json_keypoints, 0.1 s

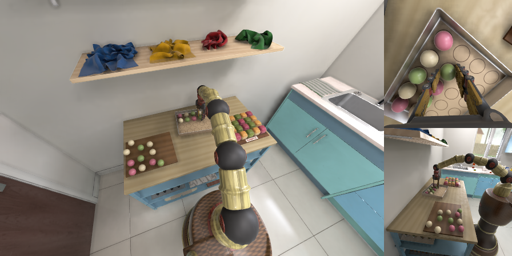R 827 -154 893, -1 0 -100, -83 -55 0, 42. Base. Camera 56 167 1742, 60 -19 -77, -29 -96 0
{"arm": {"points": [827.8, -154.1, 1012.7, 852.8, -136.5, 892.5, 801.0, -171.1, 892.8]}, "base": [0.0, 0.0, 0.000]}

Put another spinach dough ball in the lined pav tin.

{"arm": {"points": [827.6, -153.9, 1008.5, 856.3, -133.8, 888.3, 796.9, -173.3, 888.7]}}
